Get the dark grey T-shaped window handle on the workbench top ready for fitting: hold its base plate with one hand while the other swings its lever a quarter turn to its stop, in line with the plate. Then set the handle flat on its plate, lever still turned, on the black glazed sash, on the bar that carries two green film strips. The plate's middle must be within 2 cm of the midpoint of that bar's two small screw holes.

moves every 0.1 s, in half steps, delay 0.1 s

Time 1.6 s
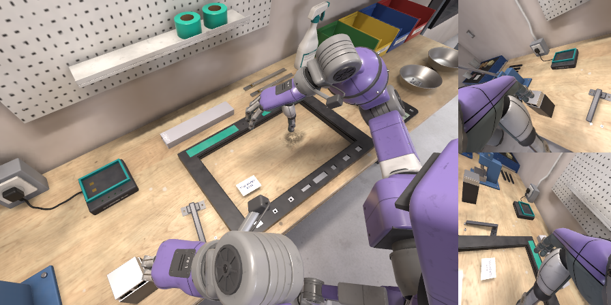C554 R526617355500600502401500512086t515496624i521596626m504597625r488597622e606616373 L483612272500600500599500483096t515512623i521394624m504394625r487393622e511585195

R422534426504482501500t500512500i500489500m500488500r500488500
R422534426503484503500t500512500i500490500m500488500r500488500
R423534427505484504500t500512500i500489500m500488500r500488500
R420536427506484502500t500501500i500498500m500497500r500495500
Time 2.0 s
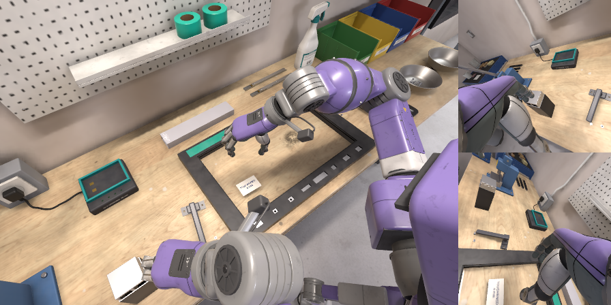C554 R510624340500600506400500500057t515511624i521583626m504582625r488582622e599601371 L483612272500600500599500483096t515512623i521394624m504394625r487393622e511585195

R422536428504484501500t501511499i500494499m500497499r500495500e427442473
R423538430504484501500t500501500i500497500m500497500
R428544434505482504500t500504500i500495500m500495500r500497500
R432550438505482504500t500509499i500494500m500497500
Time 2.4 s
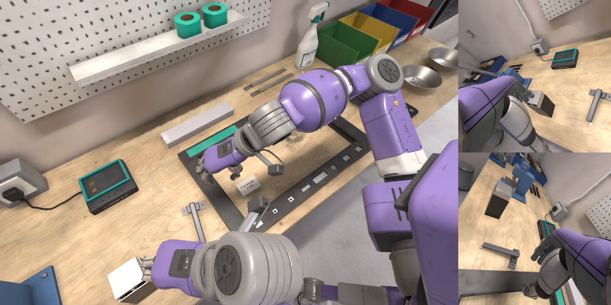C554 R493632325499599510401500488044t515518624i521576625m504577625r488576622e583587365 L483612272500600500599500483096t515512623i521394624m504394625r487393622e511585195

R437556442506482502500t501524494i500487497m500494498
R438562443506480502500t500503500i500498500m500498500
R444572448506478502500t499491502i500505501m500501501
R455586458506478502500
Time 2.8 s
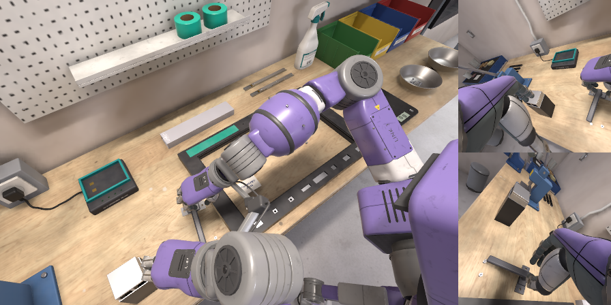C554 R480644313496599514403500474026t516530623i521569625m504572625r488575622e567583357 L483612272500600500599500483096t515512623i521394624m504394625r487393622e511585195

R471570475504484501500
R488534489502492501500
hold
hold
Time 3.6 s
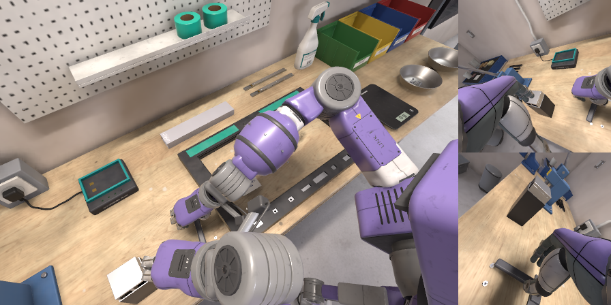C554 R475658308494598516406500465032t515524625i521571626m504572626r488572622e557587353 L483611272500600500599500483096t515512623i521394624m504394625r487393622e511585195

R501538498502502501500t500505500i500494500m500495500r500495500
R501528498t500505500i500494500m500495500r500495500
R500518500t500500499i500494500m500494500r500495500
R500510500i500494500m500494500r500495500
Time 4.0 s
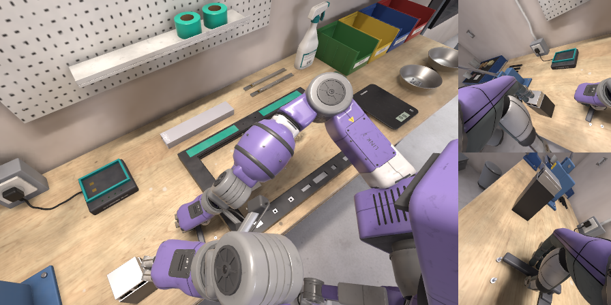C554 R475665308494598517406500466020t516529625i521563626m504565626r488566622e554590354 L483612272500600500599500483096t515512623i521394624m504394625r487393622e511585195

Ri500494500m500494500r500495500
Ri500498499m500494499r500494500
R500500500t500499500m500494499r500494500
Rm500497500r500494500
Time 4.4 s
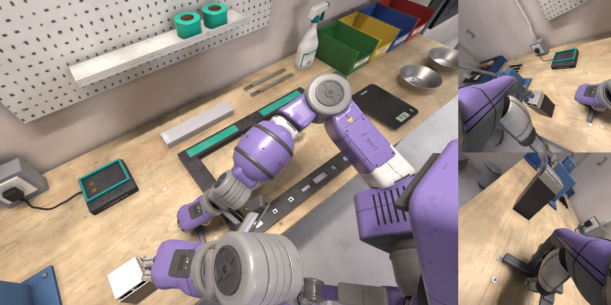C554 R475666308494598517406500466017t515527624i521559625m504558625r488559622e554591354 L483612272500600500599500483096t515512623i521394624m504394625r487393622e511585195

Rt501515496i499490497m500497498r500494500
Rt503531489i499482493m500494496r500495498
Rt505541481i499478490m501490494r501493497
Rt504539482i499478490r501493497
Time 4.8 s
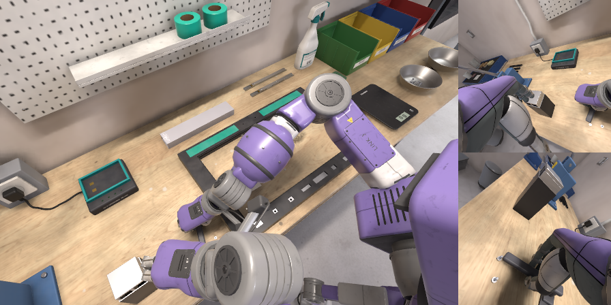C554 R475666308494598517406500466012t516529624i521556625m504556624r487555622e554591354 L483612272500600500599500483096t515512623i521394624m504394625r487393622e511585195

Ri499476489m501489495
R500494500497500500500t503536483 L500500500501500498500t500498501i500502501m500503500r500503500
R499466504493508496500t502533486i499479491m500491496r501495498 L499500502511496491500t500496501m500501500r500504500
R498434509487516494500t500528489i500481492m500493497 L497500503521490482500t500484504i500508503m500504501
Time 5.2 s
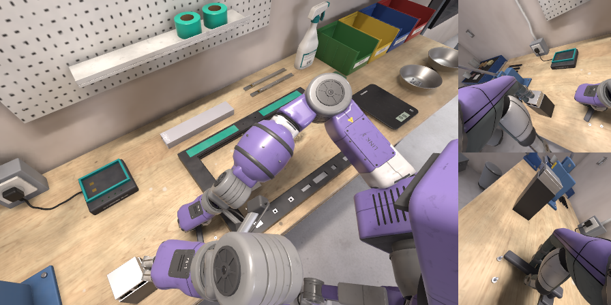C554 R475666308494599515406500467012t517530624i520557625m505556625r487554622e554591354 L483612272501600501599499483096t515511623i521395625m504395625r488395622e510585195

R499422510485520492500t499524492i498484494m500495498r501497499 L497502503527490478500t500498501i500502501m500501500
R501428511484522491500t498521493i495488495m499496498 L497502503528490477500t500503499m500502500
R501436514481522491500t498518495i495491496m499497499r500496498 L497502503528490477500
R500444518481522491500t498515496i498491497m500498499 L497502503527488478500
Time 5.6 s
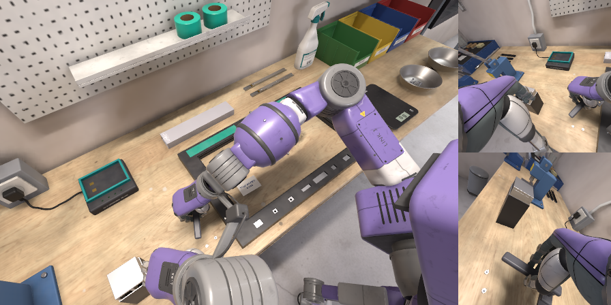C554 R475650310502600504402502481013t517528624i522556625m504556625r488555622e559586354 L483612273516596521598486489094t515507624i521400626m504397625r488397622e509590191

R501450520481522491500t498514496i499492497 L497504503525488477500
R501456520482524490500r501498499 L499504504527490476500
R502462525481526488500t498516495i499491496 L499504507528490477500
R502468525480524490500t499519494i499489496m500497499r501497499 L499504510527490478500e496528480
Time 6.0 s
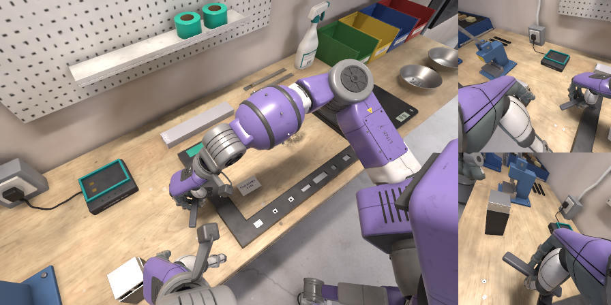C554 R476640313508599488400508498013t516528624i521556625m504556625r488555622e562584355 L483612275530586542595470493095t515509624i521400626m504398625r488397622e507596187

R502470525480524490500t500521493i499488495m500496498r500496498 L500504516527490478500e497524482
R503470527480524490500t500523492i499487495 L501504520528490477500e496528486
R503470527480526490500 L502506525528488477500e493536496
R503472527480526490500 L502508531527488476500e494534498
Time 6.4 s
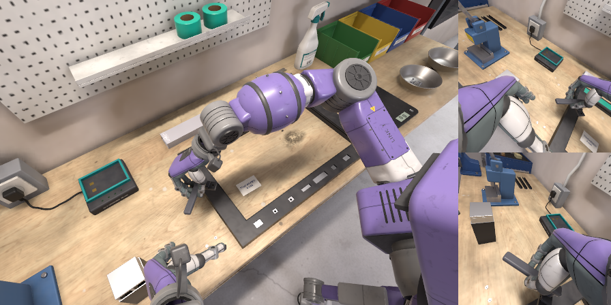C554 R477633318512595471402516514013t516529624i521556625m504556625r487555622e565585357 L484612279539570560590457493095t515509624i521400626m504398625r488397622e506602184

R503470527480526490500t500522493 L504508538527490476500e495532503
R503472527481524488500 L504508538527490478500e495534503
R503472527481524488500t499520494e506506505 L504508541527490478500e493540508
R504474525480524490500 L506510542527488478500
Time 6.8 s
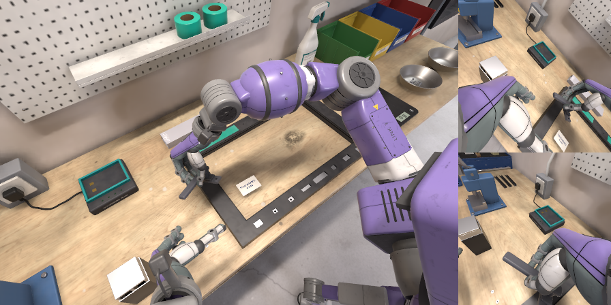C554 R477627323512588455408527529013t516529624i521556625m504556625r487555622e567585358 L485613288543549576582444489095t515509624i521400626m504398625r488397622e505610184

R505474528480526490500t499519494i499488495m500497499 L506510545528488477500
R504470525480526490500 L507506543527490478500
R506472524480524490500t500519494 L507510541528490477500
R504472525480524490500i499489496 L506510542528490477500
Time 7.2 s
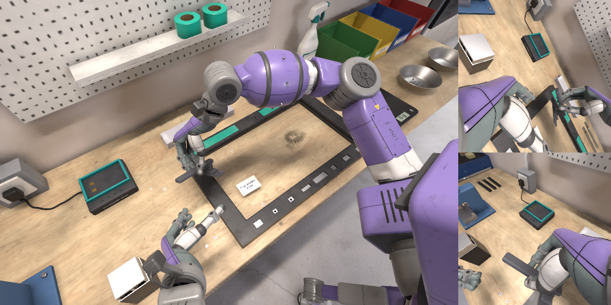C554 R478621328508579439417539540013t515528624i521556625m504556625r487556622e568586359 L486614298543525587573433483095t515509624i521400626m504398625r488397622e504618187

R503472527481526488500 L506510545528488477500
R504472525481526488500 L507510546528488477500
R506472524478524489500 L509510545528488477500
R506474527478524489500 L507510546527490478500e503536521
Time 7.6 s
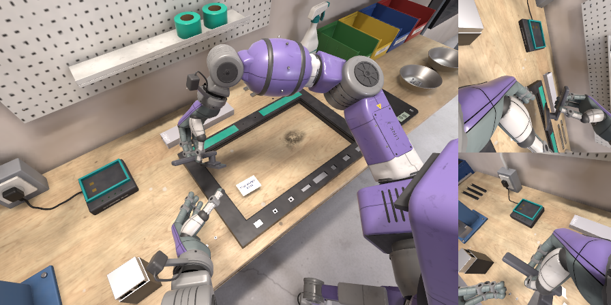C554 R479614333502569427429552548013t515528624i521556626m504557625r487556622e570585360 L487615308538499593562426474095t515509624i521400626m504398625r488397622e503628190

R506474527480526490500t500518495 L507510546525490477500
R506474524480526490500 L506508545527488476500
R506472524480524490500 L507508543528488477500
R506472524480524490500m500498499 L509510545527490478500
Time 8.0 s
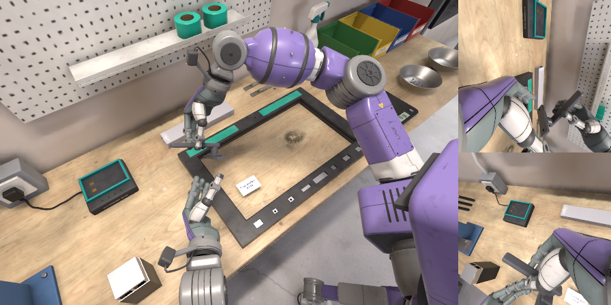C554 R480608338492556418443565550013t515528624i521556625m504557625r487556622e571585360 L488616317528475593552423463095t515509624i521400626m504398625r488397622e504636196

R506472524480524490500t499517495 L509510548527490478500
R507474522481524491500r501496499 L509508545524490479500
R504484514488516492500 L506504527516492485500
hold
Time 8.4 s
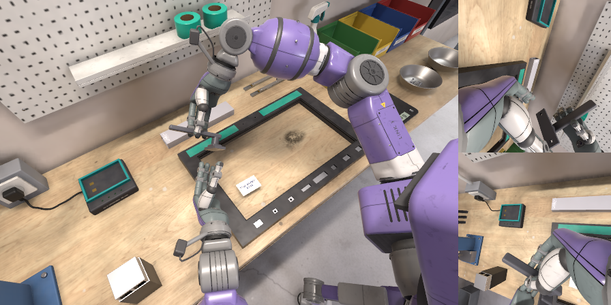C554 R481602343480545413457576549013t515528624i521556625m504557625r487556622e572585361 L489617327516455588543423452095t515509624i521400626m504398625r488397622e508647205

Rt500518494r501495498 L498500499
hold
L500500503t500495501m500502500r500503500
Rt501520494i499487495m501497499 L504490514499502502500t500493501i500501500m500504500r500505500
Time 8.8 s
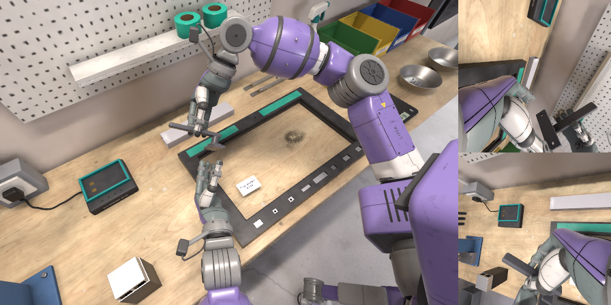C554 R480602343480545413458576549013t515528624i521556625m504557625r488556623e572585360 L489617327515453587542423452095t515509624i521400626m504398625r488397622e509649207

Rt501521494m501496499 L505480528497502500500m500505500r500505500e493474523
Rt501521493i499486494 L505478531497502500500t500496500i500500499m500505500r500505500
L505484528t500497500m500505500r500505500
Rt501519494i498487495m500497499 L503490521497500500500t500497500m500505500r500505500
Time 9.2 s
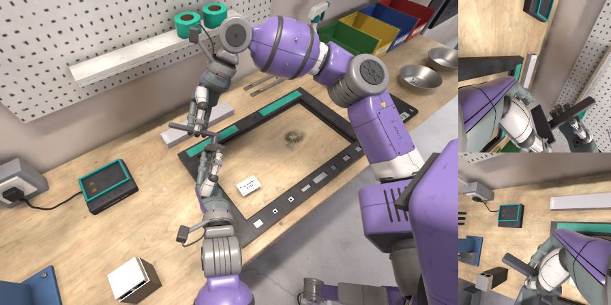C554 R480602343480545413458576549013t515528624i522555625m504557626r488556623e572585360 L490613332516455588542423452082t515501625i521404627m504404625r488404622e508645211

L504492514t500497500i500492498m500505500r500505500
R500500500499500502500t501518494i499489495m500498499 Lt500501500m500505500r500505500
Rt501518495 Li500493498m500505500r500505500
Rt501517495 Lm500505500r500505500
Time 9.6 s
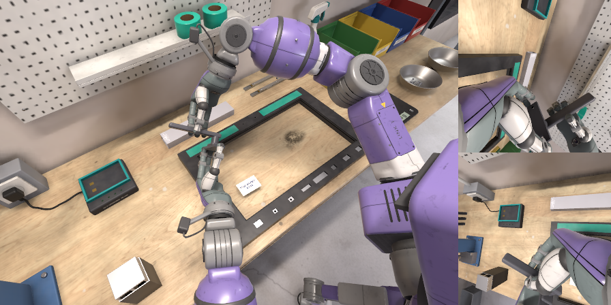C554 R480602343480544413457576549013t515528624i521556625m504557626r488556623e572585361 L490612335516456588542422453082t515500625i521398625m504410625r488410621e508644214

R500498500t501519494 Lt500501500m500505500r500505500
Rt501520494i498488495 Lm500500499r500496500
Rt501521494i498487495m500497499 Lt500484501i500509502m500504499
Rt501522493 Lt501466499i500519504m500508499
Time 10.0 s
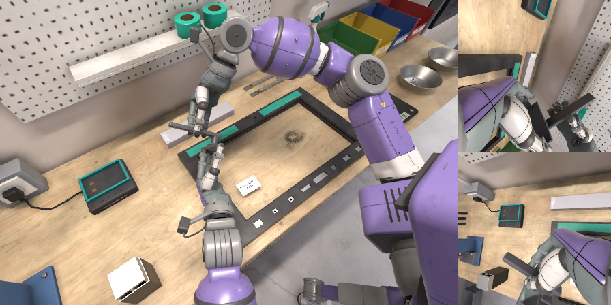C554 R480602343480544413457576549013t515528624i520556625m504557626r488556622e572585361 L490612335516456588542422453082t515502625i521397625m504413625r488412622e508644214

Lt502455494i499524503m500513498
Rt501520493 Lt503461495i499518502m500516498
R501498498t502519494r501494497 L499502502500500500500t503461494i499516501m500521497r500501500
Rt502518495i500487495
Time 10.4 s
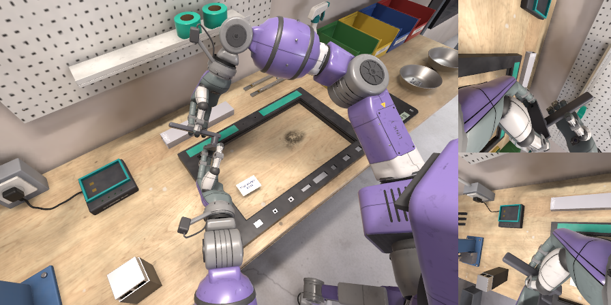C554 R480602343480545413457576549013t515529624i520557625m504557626r488557623e572585361 L491612335516455588542423453069t514494625i520410628m504410625r488409621e508644214

R501498498500498500500
R504492495502492513500t501517495r500495498 L499502502500500497500t504461493r500501500
R508488491504486525500m500497499r500496498 L499502502498502496500
R512486489505484534500t501516495 L500502500497502495500
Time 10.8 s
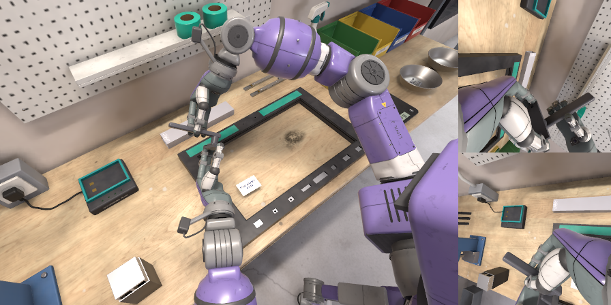C554 R481602343480545413451573548013t515529624i520557625m504557626r488556622e573585361 L490612335516455588542423452069t514495625i520410628m504411625r488410621e508644214

R514486491505482534500i500488495 L500502500497502495500
R512486492505482534500 L497502500500502494500
R514486491505482534500i499487495 L497502500500504494500
R514488491506482535500 L499502502498504493500
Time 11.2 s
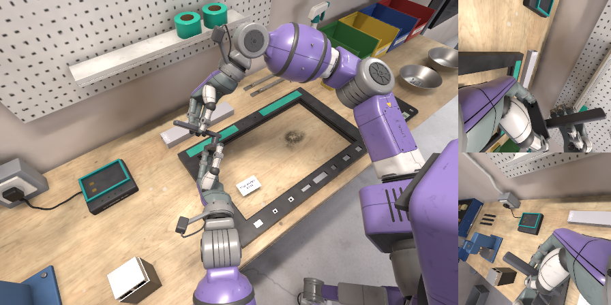C554 R483599341480543412429556544013t515529624i521557625m504557626r487557622e580590366 L491612335516455588538421452069t513495625i520410628m504411625r488410621e508643214

R516490490506482535500 L499502502498502493500
R518492492505482534500 L497502500497502495500
R517492493505482534500 L497502500497502495500
R517492493505482534500 L497502500498502493500t507461494i500514501
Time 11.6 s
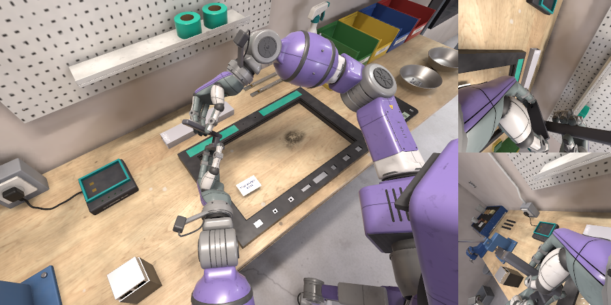C554 R486597340480543412413534536013t515529624i520557625m504557626r487556622e587597369 L491612335517455588535419452069t512494625i520411628m504410625r488410621e507643214

R518494492506482532500 L497500500498502493500
R519496493505482534500 L497500500498502493500
R518498495505482534500 L497500500500502494500
R518500495506482532500 L497502500500502494500
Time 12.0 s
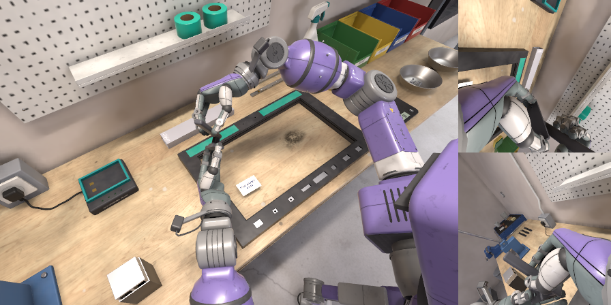C554 R489596339481542411404510526013t515529624i520557625m504557626r487556622e591603371 L491612335516455588531418452069t513494625i520410628m504410625r488410621e507642214

R520500496506482532500 L497500500498502493500t508461494
R520500496505482534500 L498500499498502493500
R521502497506480535500t500517495i500486495r501497499 L498498499500502494500
R518504497506480535500 L496498499500502494500
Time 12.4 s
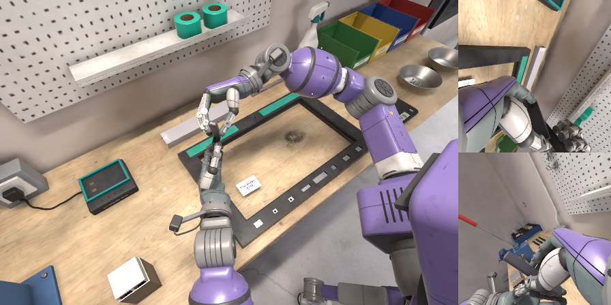C554 R493596338482541411402485513013t515529624i520557625m504557626r487556622e594608372 L491612335516455588527417452069t514495625i521410628m504411625r488410621e507642215

R517504499506482532500 L496498499500504494500
R516504500504486525500 L496498499498502496500
R513506501504488520500t500516495i500487495r500498499 L497498497498502496500
R511504499504490517500
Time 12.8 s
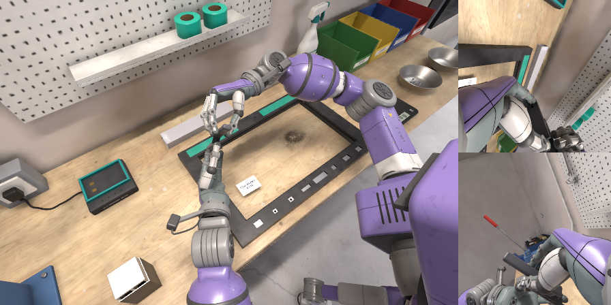C554 R496597338483541410407464502013t515529624i520557626m504557626r488556622e596611373 L491612335517456588525415453069t514494625i521410628m504410625r488410621e507642215

R508504499502490515500
R507504501502494510500t499515495m500498499r500499500 L496498499501500496500
Ri499487495r500501500
Lt510461493m500521496
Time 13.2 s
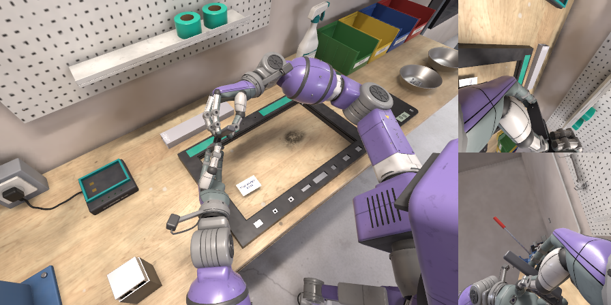C554 R497597338483541410410456497013t516529624i521557626m504557626r488555621e595614373 L491613335517455588523415452069t512494625i521410628m504410626r488410621e507642215

Rr500499499
Rt499516495i499486494 Lt510466496i499512501m500518498
Ri499485494r500499500 Lt504486500i499505501m500508500
Rt498517495 Lt500501500i500501500m500501500
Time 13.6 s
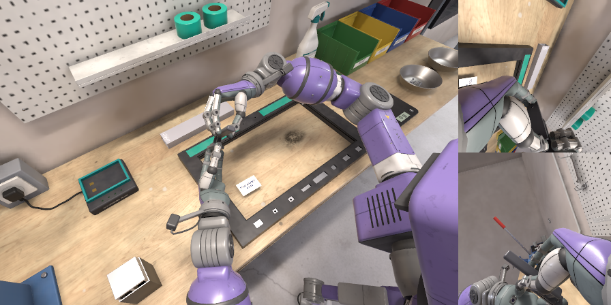C554 R497597338483541410410456497013t516529624i521557626m504557626r488555621e596614373 L491612335517455588524415452070t512494625i521409628m504409626r488410621e507642215

Rm500497499 Lt499501500i500499500m500499500r500499500
Lt500501500m500499500r500497500
Lt501501500i500498500m500499500r500496500
Lt501505500m500496500r500494500
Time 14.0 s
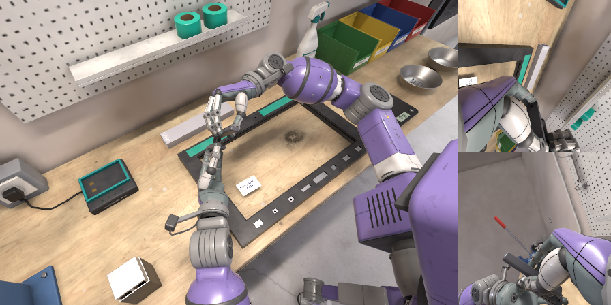C554 R497597338483541410410456496013t515528624i521556625m504557626r488556621e596614373 L490612335516455588523415452075t511497625i521408628m504406626r488409622e507642215

Lt503511499i500493498m500489499r500489500
Li500488497
Rt501517495i499488495m501498499r500497499 Li501485496m500495500
R502500501 L500500497t501503500i501491497
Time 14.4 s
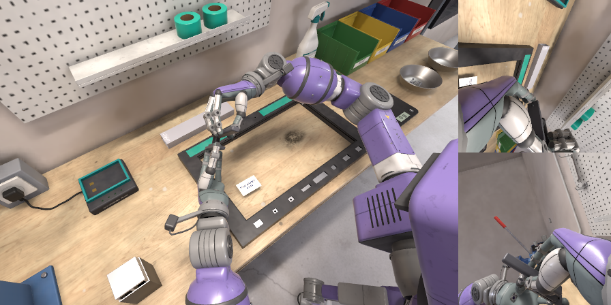C554 R497597338483541410410456496013t514528624i521556625m504557626r488557622e596614373 L490612335516455588522415452093t514507624i521400626m504396625r488398622e507642215

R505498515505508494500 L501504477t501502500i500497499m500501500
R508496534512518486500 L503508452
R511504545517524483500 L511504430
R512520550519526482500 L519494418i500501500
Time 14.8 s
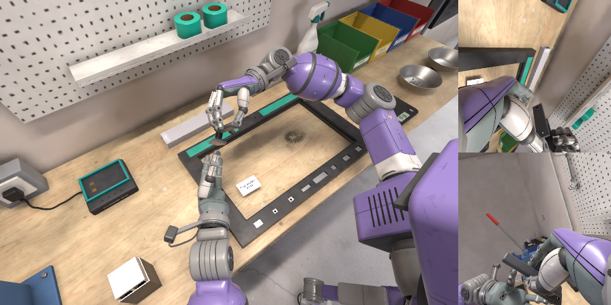C554 R498597342479547414408461501013t514528624i522556625m505557626r487556622e597614373 L491613328516455588522415452096t515509624i521394624m504397625r488397622e507644210

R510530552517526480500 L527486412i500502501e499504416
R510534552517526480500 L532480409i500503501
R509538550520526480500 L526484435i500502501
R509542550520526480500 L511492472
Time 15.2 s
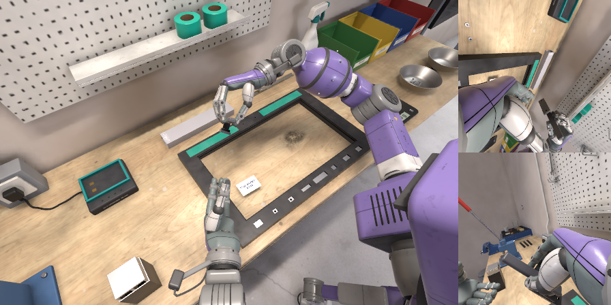C554 R500605354471561426405474515013t514528624i522556625m505557626r487556622e602615373 L496610310515455588523415452096t515509624i521397625m504397625r488397622e507646193

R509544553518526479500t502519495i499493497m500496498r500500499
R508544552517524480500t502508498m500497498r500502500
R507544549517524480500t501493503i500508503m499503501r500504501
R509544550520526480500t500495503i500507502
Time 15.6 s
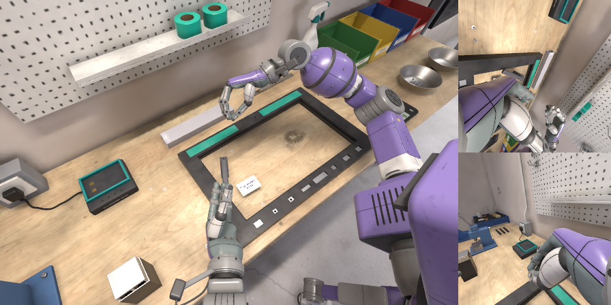C554 R502614366469575441406485531000t515541622i521551623m505553624r488555621e605617373 L497610308516455588522415452096t515509624i521397625m504397625r488397622e508646190

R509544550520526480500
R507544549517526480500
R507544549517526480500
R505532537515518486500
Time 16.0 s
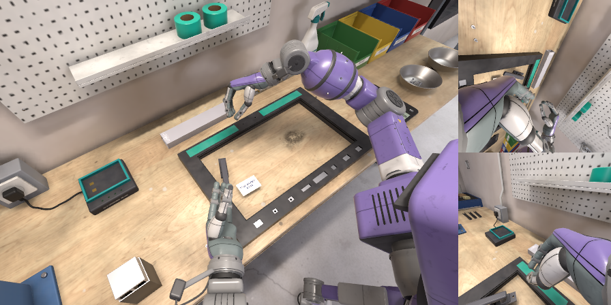C554 R504624377471586458412493547006t515536624i521557625m504557626r488558621e606618373 L497610308516455588522415452096t515509624i521397625m504397625r488397622e508646190

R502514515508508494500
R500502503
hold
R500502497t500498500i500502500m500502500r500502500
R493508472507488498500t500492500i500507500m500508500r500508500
